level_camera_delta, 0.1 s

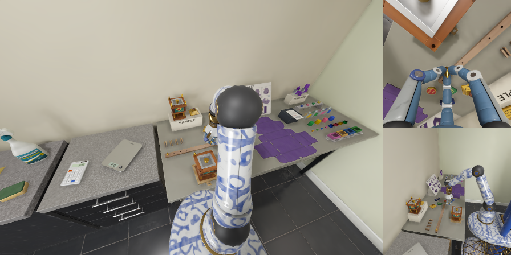R 121 607 490, 0 100 1, -46 -1 89, 4, tips 0 -11 145, 9 5 146, -9 5 146. Base. Camera 760, 0 70 71, 100 0 0

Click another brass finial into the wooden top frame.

R496474469499502500512t500521487i473484478m525486480
